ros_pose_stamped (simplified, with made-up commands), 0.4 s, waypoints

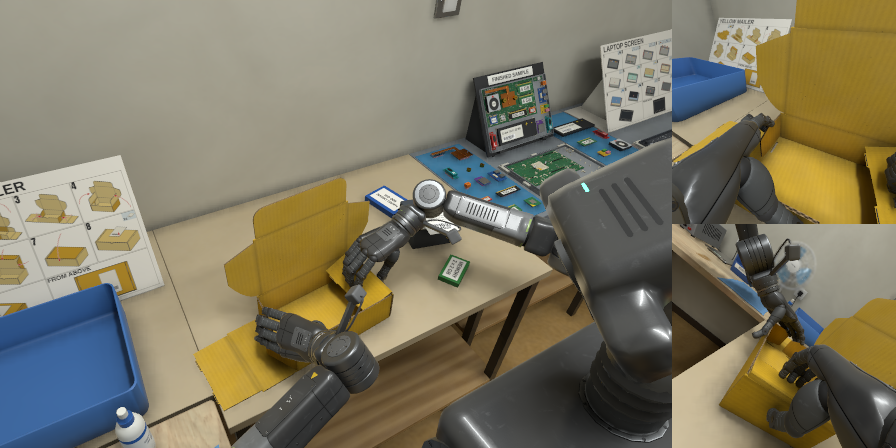R 507 -71 844, -4 35 -93, -11 93 36, 45, tips 15 18 124, 21 76 125, 4 78 125, -12 78 122, -28 80 109. L 480 89 830, 53 -40 -75, -68 -73 -10, 96, tips 15 37 105, 21 -130 107, 4 -131 108, -12 -131 105, -31 -124 84. Base. Camera -29 321 1566, 66 -38 -65, -48 -88 2
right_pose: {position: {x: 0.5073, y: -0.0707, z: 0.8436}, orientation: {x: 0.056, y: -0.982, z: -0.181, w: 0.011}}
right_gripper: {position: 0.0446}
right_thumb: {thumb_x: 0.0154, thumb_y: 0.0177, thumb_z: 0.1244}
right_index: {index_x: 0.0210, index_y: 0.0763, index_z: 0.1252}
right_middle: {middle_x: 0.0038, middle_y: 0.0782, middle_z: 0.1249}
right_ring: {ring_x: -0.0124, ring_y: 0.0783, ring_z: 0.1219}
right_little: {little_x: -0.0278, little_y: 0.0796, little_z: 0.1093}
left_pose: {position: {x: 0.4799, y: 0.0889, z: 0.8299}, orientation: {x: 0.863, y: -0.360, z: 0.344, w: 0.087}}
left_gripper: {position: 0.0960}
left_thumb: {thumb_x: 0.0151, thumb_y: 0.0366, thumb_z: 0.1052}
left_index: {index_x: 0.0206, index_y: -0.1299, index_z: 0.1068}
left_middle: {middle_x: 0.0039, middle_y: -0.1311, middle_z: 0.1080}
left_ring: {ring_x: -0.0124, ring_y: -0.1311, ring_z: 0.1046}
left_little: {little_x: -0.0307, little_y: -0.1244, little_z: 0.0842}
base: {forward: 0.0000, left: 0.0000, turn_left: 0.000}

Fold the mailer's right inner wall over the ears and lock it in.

right_pose: {position: {x: 0.5083, y: -0.0730, z: 0.8202}, orientation: {x: 0.060, y: -0.995, z: -0.079, w: 0.005}}
right_gripper: {position: 0.0347}
right_thumb: {thumb_x: 0.0155, thumb_y: 0.0244, thumb_z: 0.1230}
right_index: {index_x: 0.0211, index_y: 0.0697, index_z: 0.1242}
right_middle: {middle_x: 0.0039, middle_y: 0.0744, middle_z: 0.1247}
right_ring: {ring_x: -0.0124, ring_y: 0.0712, ring_z: 0.1219}
right_little: {little_x: -0.0278, little_y: 0.0727, little_z: 0.1093}
left_pose: {position: {x: 0.4780, y: 0.0886, z: 0.8202}, orientation: {x: 0.870, y: -0.351, z: 0.331, w: 0.106}}
left_thumb: {thumb_x: 0.0150, thumb_y: 0.0375, thumb_z: 0.1053}
left_index: {index_x: 0.0116, index_y: -0.1179, index_z: 0.1128}
left_middle: {middle_x: 0.0039, middle_y: -0.1308, middle_z: 0.1082}
left_ring: {ring_x: -0.0123, ring_y: -0.1304, ring_z: 0.1045}
left_little: {little_x: -0.0305, little_y: -0.1247, little_z: 0.0837}
